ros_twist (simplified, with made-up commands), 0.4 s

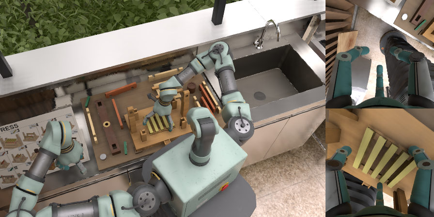R 427 -120 67, 5 19 -98, -27 -94 -20, 138, tips 0 -77 147, 67 39 146, -67 38 147. L 324 338 308, 0 0 -100, 65 -76 0, 56, tips 0 35 147, 31 -18 147, -31 -18 147. Base. Camera -245 350 1352, 46 -34 -82, -59 -81 0

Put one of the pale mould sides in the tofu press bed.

right_twist: {linear: {x: 0.009, y: -0.004, z: 0.037}, angular: {x: 0.00, y: 0.00, z: -0.04}}
right_gripper: {position: 0.126}
right_thumb: {thumb_x: 0.000, thumb_y: 0.021, thumb_z: 0.000}
right_index: {index_x: -0.021, index_y: -0.012, index_z: 0.002}
right_middle: {middle_x: 0.019, middle_y: -0.013, middle_z: 0.000}
left_twist: {linear: {x: 0.000, y: 0.000, z: 0.000}, angular: {x: 0.00, y: 0.00, z: 0.00}}
left_gripper: {position: 0.056}
left_thumb: {thumb_x: 0.000, thumb_y: 0.000, thumb_z: 0.000}
left_index: {index_x: 0.000, index_y: 0.000, index_z: 0.000}
left_middle: {middle_x: 0.000, middle_y: 0.000, middle_z: 0.000}
cmd_vel: {linear: {x: 0.000, y: 0.000}, angular: {z: 0.000}}
